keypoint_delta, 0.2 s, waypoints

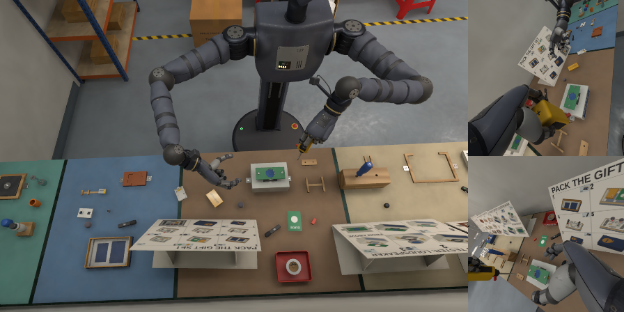R -26 907 375, 81 39 44, 26 44 -86, 76, tips 15 2 124, 24 92 126, 6 92 125, -10 40 66, -22 39 59. L 248 863 472, -1 100 3, 65 -1 76, 36, tips 12 -21 124, 23 -73 126, 6 -72 126, -10 -43 56, -22 -42 51. Base. Camera 1961, -2 91 42, 100 3 0

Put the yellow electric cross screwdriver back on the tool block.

R499502498500499501500499501t500499500i500500500m500500500r500500500l500500500 L545499525495500487507500518t506465488i498521494m499519493r500500500l500500500 B500500500
